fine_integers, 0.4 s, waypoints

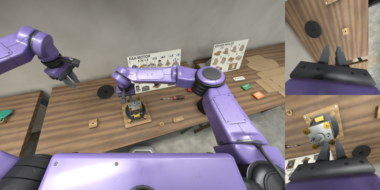R 431 90 183, 0 0 -100, -17 98 0, 23. L 442 348 327, 0 -1 -100, -97 26 0, 23. Base. Head 0 57. Camera 120 0 720, 54 0 -84, 0 -100 0
43132,9030,18273,2738,-31261,-62,2280,44242,34756,32709,19144,-24870,79,2290,0,0,0,17,10014

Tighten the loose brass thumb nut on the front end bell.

43119,8973,16685,8617,-30163,-49,2279,44244,34762,32709,19145,-24870,76,2291,-4,-1,-1,20,9991
